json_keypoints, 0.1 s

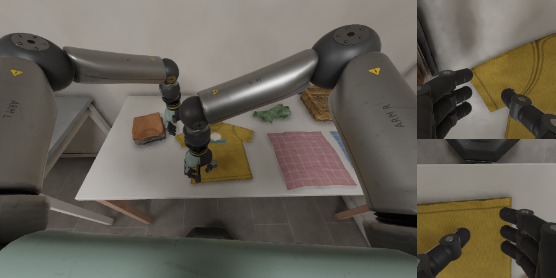R 387 48 77, 0 0 -100, -13 99 0, 35, tips 0 -29 144, 23 24 147, 0 24 147, -23 24 147. L 608 172 65, 0 0 -100, 12 -99 0, 34, tips 0 27 145, 23 -25 146, 0 -25 146, -23 -25 146. Base. Camera 131 5 612, 61 3 -79, 4 -100 0
{"right": {"points": [387.4, 48.1, 196.9, 390.9, 21.2, 76.8, 383.6, 75.8, 77.0], "thumb": [0.0, -28.7, 144.4], "index": [23.0, 24.0, 146.6], "middle": [0.0, 24.0, 146.6], "ring": [-23.0, 24.0, 146.6]}, "left": {"points": [607.5, 171.1, 185.0, 610.9, 144.8, 64.9, 604.6, 198.3, 65.1], "thumb": [0.0, 26.8, 144.9], "index": [23.0, -24.8, 146.2], "middle": [0.0, -24.8, 146.2], "ring": [-23.0, -24.8, 146.2]}, "base": [0.0, 0.0, 0.000]}

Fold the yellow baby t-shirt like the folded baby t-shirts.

{"right": {"points": [386.1, 55.0, 188.0, 389.5, 29.1, 67.8, 382.4, 82.7, 68.2], "thumb": [0.0, -26.9, 144.8], "index": [23.0, 25.6, 146.4], "middle": [0.0, 25.6, 146.4], "ring": [-23.0, 25.6, 146.4]}, "left": {"points": [607.4, 172.9, 178.3, 611.0, 146.3, 58.3, 604.6, 200.4, 58.4], "thumb": [0.0, 27.2, 145.0], "index": [23.0, -25.2, 146.3], "middle": [0.0, -25.2, 146.3], "ring": [-23.0, -25.2, 146.3]}, "base": [0.1, 0.2, 0.000]}
